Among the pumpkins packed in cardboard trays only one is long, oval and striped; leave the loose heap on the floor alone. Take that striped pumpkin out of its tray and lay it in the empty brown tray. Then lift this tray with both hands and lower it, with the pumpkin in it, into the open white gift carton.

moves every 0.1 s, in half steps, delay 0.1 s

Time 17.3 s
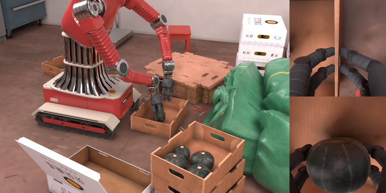C527 R524771718522595479514518597090t519446647i518552647m482552647r482448647e462672680 L539762765500599489540510591008t518512645i518488646m482488646r482512646e523645826

Rt500494500i500506500m500507500r500492500 Lt500508501i500492500m500492500r500508501
Rt500498500m500503500r500497500 Li500496500m500496500
hold
hold
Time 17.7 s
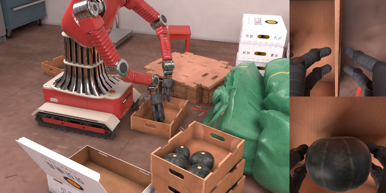C527 R524771718522595479514518597102t519441646i518558647m482559647r482441647e462672680 L539762765500599489540510591024t518520646i518480646m482480646r482520646e523644826

Rr500501500
R500494500 L502498499
R500484500 L509498496502500503500
R498470501 L520496491506500508500
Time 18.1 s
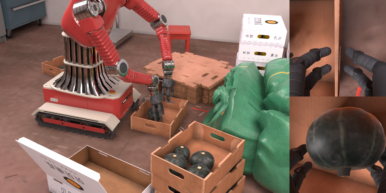C527 R524770718522595479514518597102t519441646i518559646m482559647r482441647e461672679 L539763764500599489540510591024t518520646i518480646m482480646r482520646e524645825

R497452502 L537496484509500516500
R495438503 L551496479512502521500
R495434503e497502471 L559494473514502524500
R496434505e500500476 L563494471515502526500
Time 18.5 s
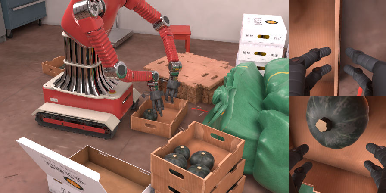C527 R523759719522595480514518598102t519441646i518559646m482559647r482441647e459674673 L548763761487599497539508592024t518520646i518480646m482480646r482520646e530646812

R497448502e500500483 L559494473513502523500
R497464502 L553494478512502521500
R498476501 L544494482510502518500
L533494484508502512500
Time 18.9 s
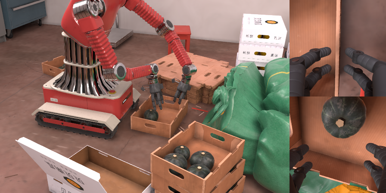C527 R522750720522595480514518597102t519441646i518559646m482559647r482441647e459674670 L560762756470595506539506592024t518520646i518480646m482480646r482520646e532649789

L519496492505500507500
L508496497502500503500
hold
hold
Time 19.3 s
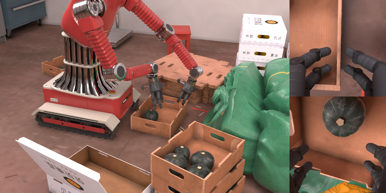C527 R522749720522595479514518597102t519441646i518559646m482559647r482441647e459674670 L563762754466594509539506592024t518520646i518480646m482480646r482520646e531650780

R494496485t499502500i500498500m500498500r500502500
R489496466501502502500t499506500i500494500m500495500r500505500 L498496501
R478496444502506503500t500509500i500491500m500491500r500508500
R473494429504508502500t500511500i500489500m500489500r500510500
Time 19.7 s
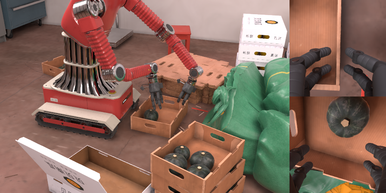C527 R521749715521596480515517597094t518445646i518555646m482556647r482444647e456674663 L563762754467594509539505592024t518520646i518480646m482480646r482520646e532650781

R467494413504510502500i500489500m500489500r500511500
R467494406504510502500t500505500i500489500m500489500r500512500
R464496403505510504500t500504500i500489500m500489500r500512500
R463494404505508504500t500506500i500488500m500488500r500512500
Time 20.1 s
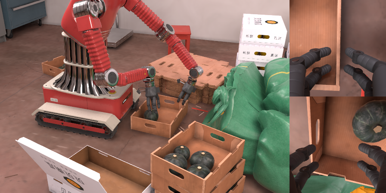C527 R512748693517597482522514597069t518455646i518540646m482541647r482460647e446674646 L563762754466594509539505592024t518520646i518480646m482480646r482520646e531650780

R463494401505510504500t500507500i500488500m500488500r500512500
R464494403505510504500t500508500i500488500m500488500r500512500e458476422
R464494403505510504500t500509500i500488500m500488500r500512500
R464494403505510504500t500510500i500489500m500489500r500511500
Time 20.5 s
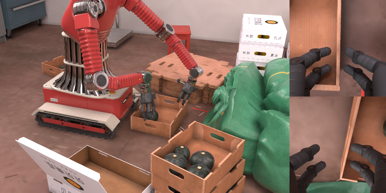C527 R505747674514598485528511595049t518463646i518528647m482529647r482472647e435669629 L563762754466594509539505592024t518520646i518480646m482480646r482520646e532650781

R464494406505510504500t500511500i500495500m500495500r500505500
R464494403504510502500t500511500i500496500m500496500r500504500
R462494402505510504500t500502500
R463494404505508504500t500505498i500488496m500487496r500512496
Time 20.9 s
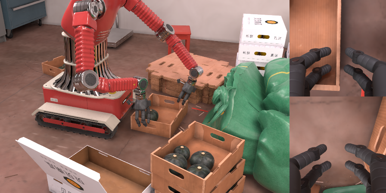C527 R497747653510599488535508593028t518477646i518520647m482521647r482480647e425661615 L563762754466594509539505592024t518520646i518480646m482480646r482520646e532650781

R464492403505508504500t500501500i500499500m500499500r500501500
R466494405505510504500t500504501i500502501
R464494403505510504500
R463494404505510504500t500504499i500495498m500495498r500505498
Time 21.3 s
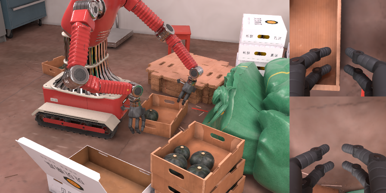C527 R489746632507599491541505591023t518479647i518517646m482518646r482483646e417650604 L563762754466594509539505592024t518520646i518480646m482480646r482520646e532650781

R464492403505510504500t500502500i500501500m500501500r500499500
R464494403505510504500
R464494406504510502500
R463494404504508502500
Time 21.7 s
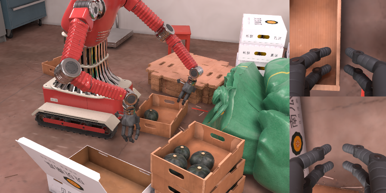C527 R481745611503600495548503588020t518481647i518518646m482518646r482482646e412639597 L563762754466594509539505592024t518520646i518480646m482480646r482520646e532650781

R463492401505508504500
R464498406505510504500
R471518423504508502500
R477540443504506502500
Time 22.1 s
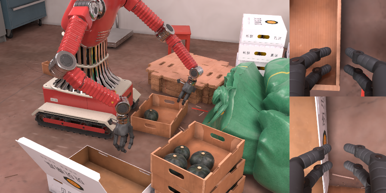C527 R473745590501600498554501584021t518481647i518519646m482519646r482481646e410633593 L563762754466594509539505592024t518520646i518480646m482480646r482520646e532650781

R487548467
R496542491
R499536498
R500526500
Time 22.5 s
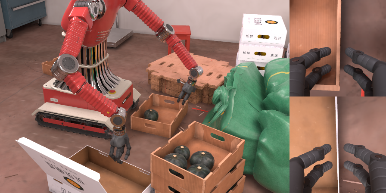C527 R471756585500600500555500583021t518481647i518519646m482519646r482481646e413640597 L563762754466594509539505592024t518520646i518480646m482480646r482520646e532650781

R500512500
hold
R500498500
hold
Rt500502500i500499500m500499500r500501500
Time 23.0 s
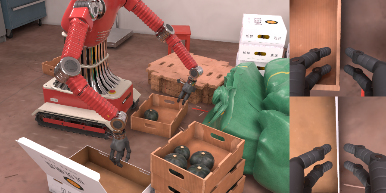C527 R471759585500600500555500583021t518481647i518519646m482519646r482481646e414641598 L563762754466594509539505592024t518520646i518480646m482480646r482520646e532650781

Rt500506500i500495500m500496500r500505500
hold
Rt500506500i500495500m500496500r500505500
Rt500506500i500495500m500496500r500505500
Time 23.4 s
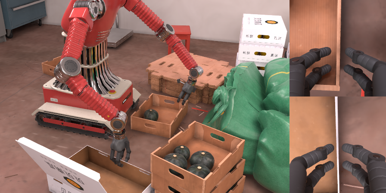C527 R471759585500600500555500583009t518489647i518514647m482515646r482487646e414641598 L563762754466594509539505592024t518520646i518480646m482480646r482520646e532650781

Rt500505500i500495500m500496500r500505500
Rt500506500i500495500m500495500r500505500
Ri500495500m500495500r500505500
Rt500500499i500495500m500495500r500505500
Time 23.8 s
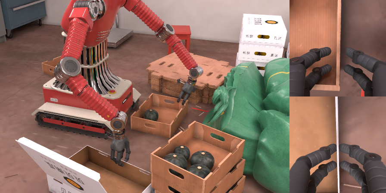C527 R471758585500600499555500583000t518493648i518509647m482510647r482492647e414641598 L563762754466594509539505592024t518520646i518480646m482480646r482520646e532650781

Ri500500499m500495500r500504500
Rt500507497i500493496m500494497r500507497
Rt500517492i500480489m500482490r500519489
Rt500525487i500469481m500471481r500531480
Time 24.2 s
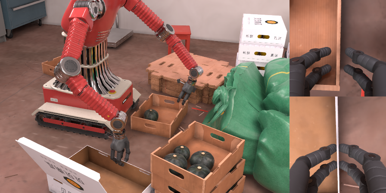C527 R471759585500600500555500583000t518494646i518508646m482508646r482494646e414641598 L563762754466594509539505592024t518520646i518480646m482480646r482520646e532650781

Rt500525486i500466479m500468479r500532478 L498496501
L495494503
Rr500531479 L495494506
L496496505
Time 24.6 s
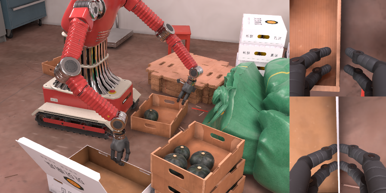C527 R471759585500600500555500583000t518495646i518508646m482508646r482495646e414641598 L562762754466594509540506592024t518520646i518480646m482480646r482520646e532650782

L498496504
hold
hold
R498484497504500495500 L501496502500498500500
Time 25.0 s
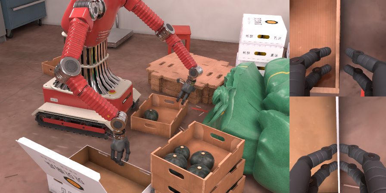C527 R471759585500600500555500583000t518495646i518508646m482508646r482495646e414641598 L562762755466594509540505592024t518520646i518480646m482480646r482520646e532650783

R495470496509500492500e485468481
R490456502513502491500
R493454517515502490500
R502468545510502493500
